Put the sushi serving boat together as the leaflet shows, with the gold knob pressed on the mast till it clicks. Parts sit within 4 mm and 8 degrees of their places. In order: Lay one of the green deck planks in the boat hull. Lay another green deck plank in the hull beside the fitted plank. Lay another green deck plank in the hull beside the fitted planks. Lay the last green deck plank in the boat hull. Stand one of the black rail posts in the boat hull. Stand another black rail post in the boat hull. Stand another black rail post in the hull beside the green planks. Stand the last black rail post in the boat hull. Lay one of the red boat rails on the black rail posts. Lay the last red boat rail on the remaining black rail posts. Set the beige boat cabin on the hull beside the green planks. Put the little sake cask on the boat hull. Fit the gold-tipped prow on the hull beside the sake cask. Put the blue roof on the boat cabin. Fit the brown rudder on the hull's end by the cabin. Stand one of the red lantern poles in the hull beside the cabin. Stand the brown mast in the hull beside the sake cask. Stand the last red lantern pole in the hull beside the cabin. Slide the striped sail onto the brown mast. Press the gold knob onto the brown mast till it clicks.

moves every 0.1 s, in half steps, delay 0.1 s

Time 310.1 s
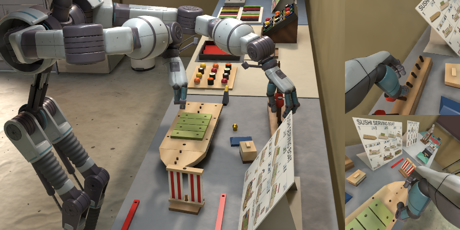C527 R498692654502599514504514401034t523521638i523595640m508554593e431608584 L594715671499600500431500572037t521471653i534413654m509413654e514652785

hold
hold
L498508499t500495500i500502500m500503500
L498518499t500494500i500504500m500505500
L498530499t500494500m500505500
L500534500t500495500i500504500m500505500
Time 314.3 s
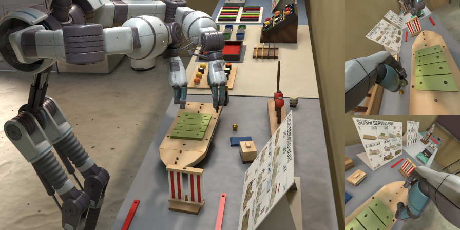C527 R498692654502599514504514401034t523521638i523595640m508554593e431608584 L534717703500600499482501598000t522451653i534426655m509434653e498653836

L496520502
L499514502500502503500
hold
L500502500
hold
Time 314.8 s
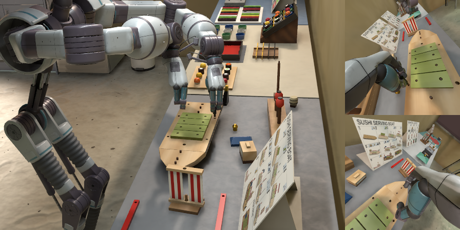C527 R498692654502599514504514401034t523521638i523595640m508554593e431608584 L533721704499600499484500599000t522451653i534426655m509434653e497654837

Li498511496
hold
hold
L500502503497500500500
L501504508490500503500
L502506511486500505500
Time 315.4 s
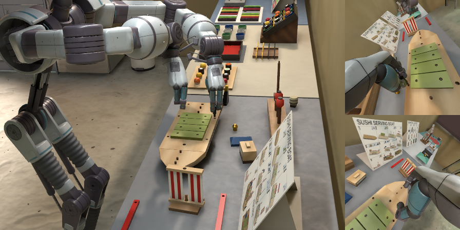C527 R498692654502599514504514401034t523521638i523595640m508554593e431608584 L533721704499600499484501599000t521451653i534426654m509434653e497654837

L502506511485500507500
L501506508488500506500
L501510506t503489496i498512496m500500501
L500512500
R500500500 L501512498
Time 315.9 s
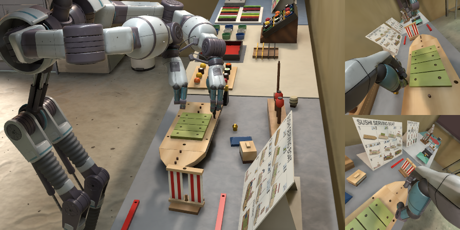C527 R498692654502599514504514401034t523521638i523595640m508554593e431608584 L533723706494599489484510598000t522451653i534426654m509434653e493657841

L500514500t502493498i498509497m500498501
L500500500t502491497i497510497m500499500
Lt503490497
L501500498500500500500i497511496m500501499
L500502500
